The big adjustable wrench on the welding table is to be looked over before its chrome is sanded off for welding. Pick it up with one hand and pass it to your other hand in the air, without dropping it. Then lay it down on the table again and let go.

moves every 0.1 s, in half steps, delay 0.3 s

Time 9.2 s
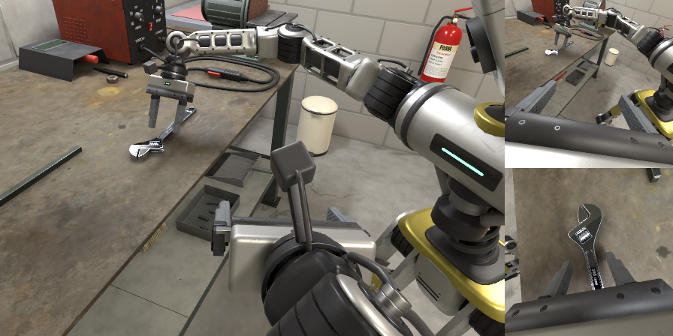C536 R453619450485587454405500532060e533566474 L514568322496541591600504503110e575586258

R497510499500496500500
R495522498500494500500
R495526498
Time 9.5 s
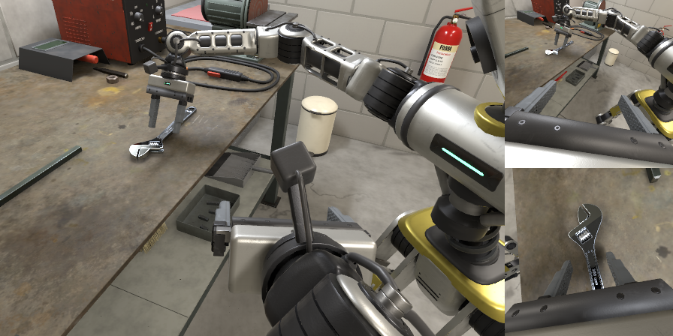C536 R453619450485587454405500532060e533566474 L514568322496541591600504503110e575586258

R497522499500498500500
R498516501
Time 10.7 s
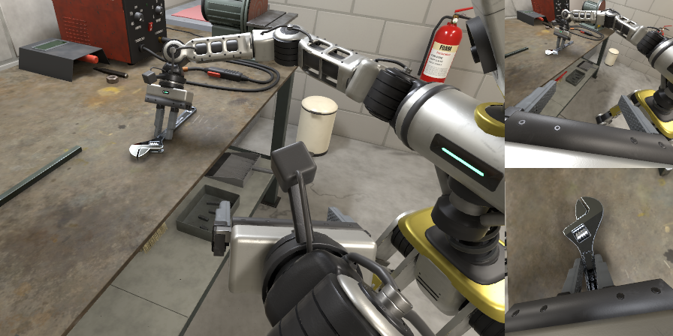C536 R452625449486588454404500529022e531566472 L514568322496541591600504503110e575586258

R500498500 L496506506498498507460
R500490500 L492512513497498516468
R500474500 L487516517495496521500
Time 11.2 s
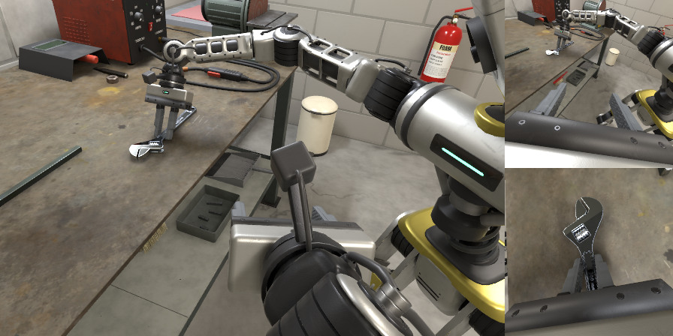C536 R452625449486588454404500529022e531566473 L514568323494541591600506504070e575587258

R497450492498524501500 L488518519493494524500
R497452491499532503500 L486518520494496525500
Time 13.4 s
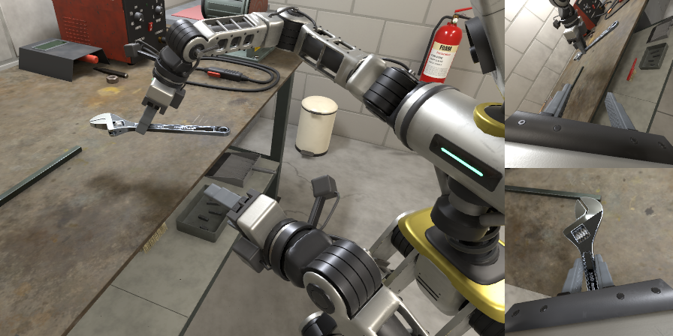C536 R448600417452588500500500600022e527555467 L497589348439525575546588509060e580609265

R502492459500536500500 L488514519493494524500
R502490459499536503500 L488514519494494525500
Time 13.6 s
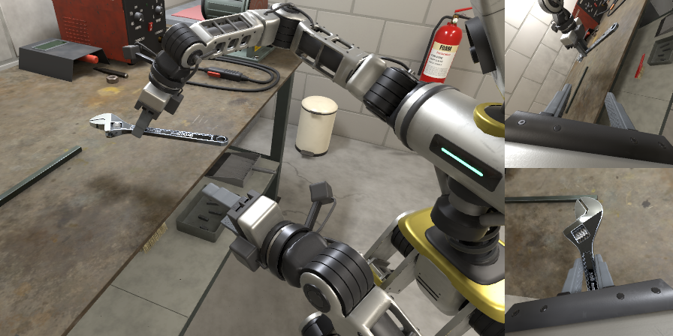C536 R448600414452587505510500599022e524552463 L495590349436521574540591508060e580611267

R503490461501536502500 L488516519496496525500
R504490463500534500500 L488514521495496523500
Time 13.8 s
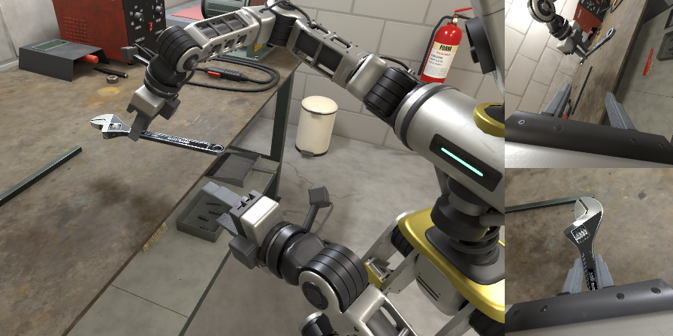C536 R448599410453588512524500597022e520549457 L494592352433517572531595507060e580614270

R504490463500532500500 L490514519495494523500
R502492470501526502500 L491512518497496520500
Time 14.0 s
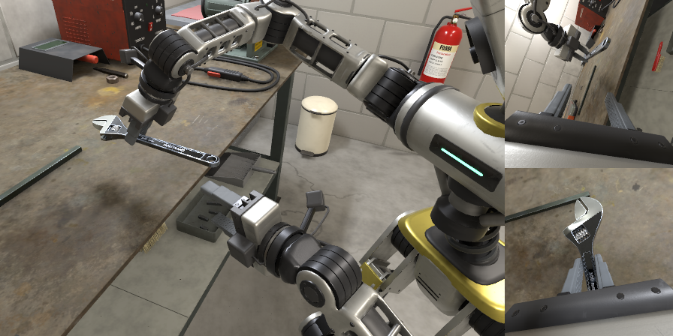C536 R448599404456588520541500591022e517546450 L492594354429511570519598505060e581617272

R502492476501520502500 L494510513496496514500
L496504506496498508500
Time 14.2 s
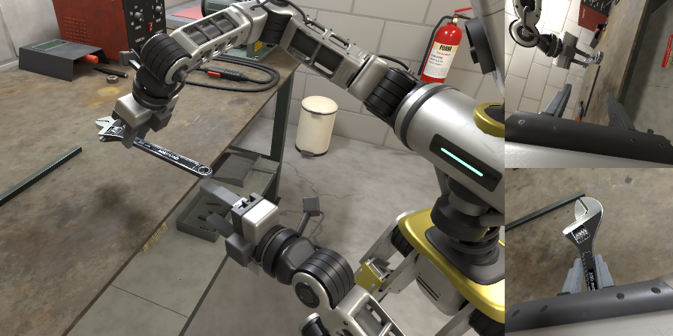C536 R448598400459588526553500585022e515544444 L491596357428505569511599504060e581620275

R501496497500502500500
hold
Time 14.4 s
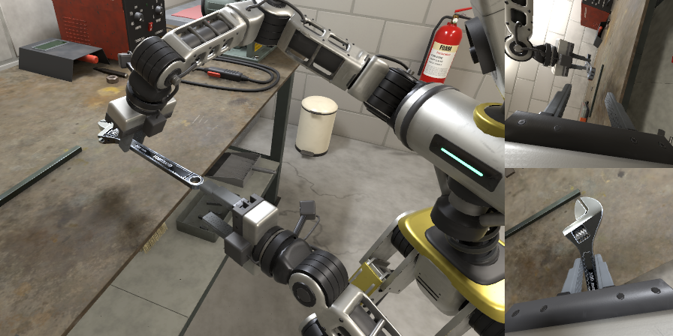C536 R449598397462588530562500578022e513544438 L490597359426500567503600502060e582622278

hold
L484500516500498500500
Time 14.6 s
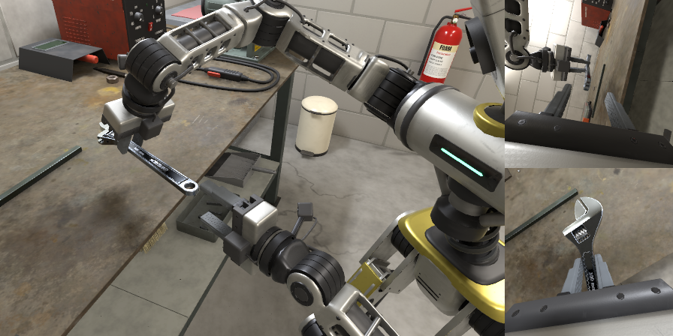C536 R449598395464588531566500575022e512543436 L489598360425499567500600501060e582623279

R502494499502502499500 L465498533
L456498543
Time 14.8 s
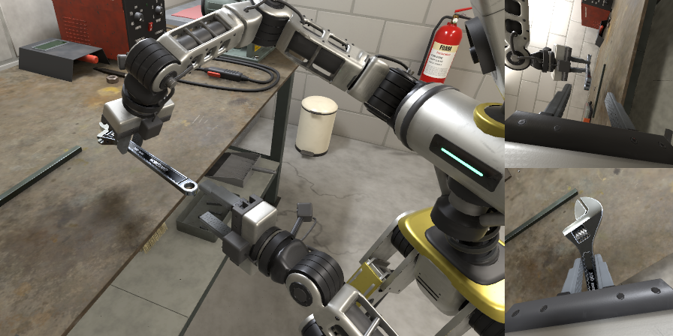C536 R449598395464588531566500575022e512543436 L489598359426499567499600501060e582623279

R502496499 L455498541
L460500537
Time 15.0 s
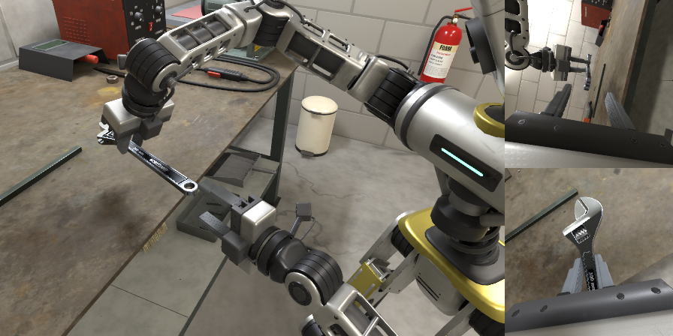C536 R449598395464588531566500575022e512543436 L488598360425499567499600501060e581623280

L464498532500500500475
L473498525
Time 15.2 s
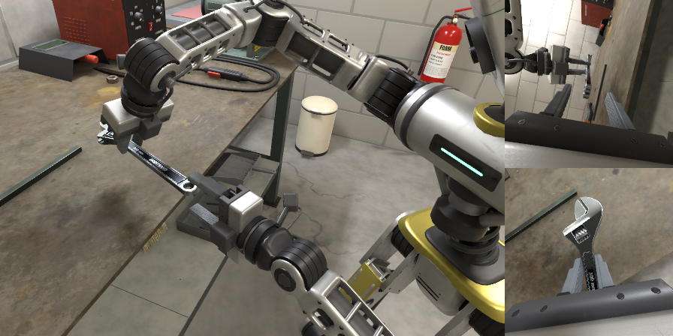C536 R449598395464588532567500575022e512543435 L482597365425499566499600501060e576622285

L481500517
L491500510
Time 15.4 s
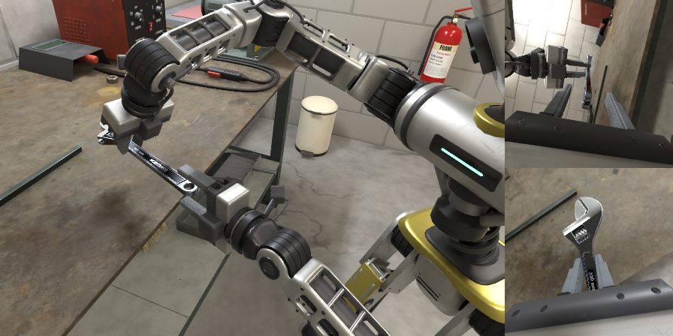C536 R449598395464588532566500575022e512543435 L479597369425499566499600501060e572620290

hold
hold
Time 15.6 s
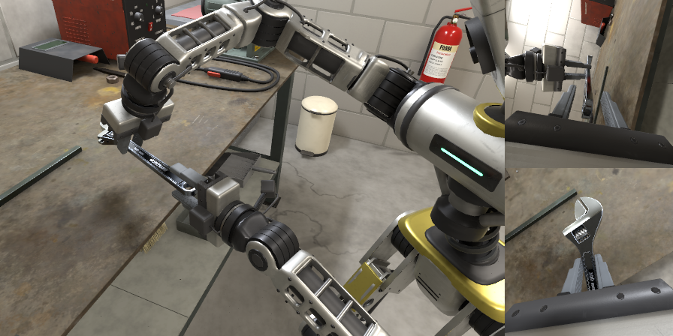C536 R449598395464588532566500575022e512543435 L474597373425499566499600501035e569619292

L502498499500498500465
hold
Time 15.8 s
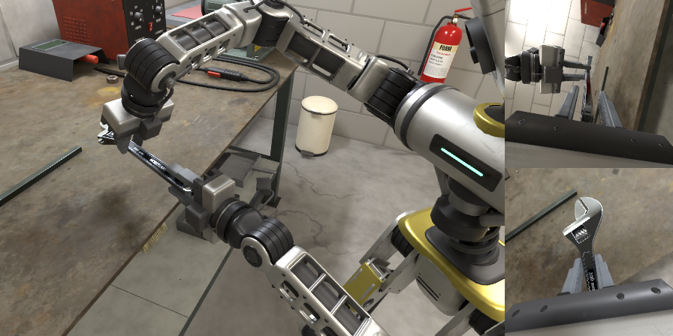C536 R449598395464588532566500575022e512543435 L473597374425499566499600501035e568618294

hold
hold
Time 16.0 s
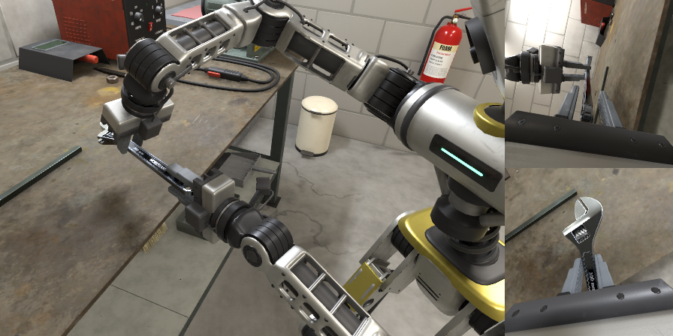C536 R449598395464588532566500575022e512543435 L473597374425499566499600501035e568618294

hold
hold
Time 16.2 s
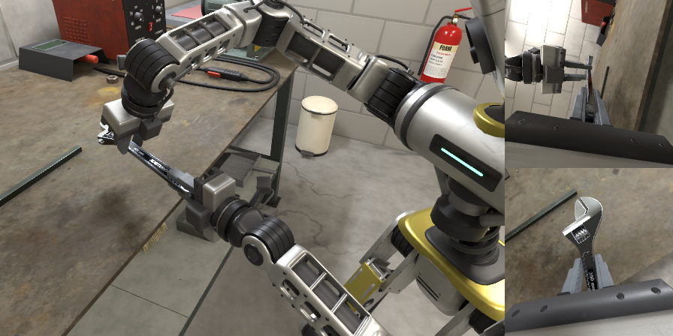C536 R449598395464588532566499575022e512543435 L473597374425499566499600501011e569619294

R502498499498500501538
hold
R502496499
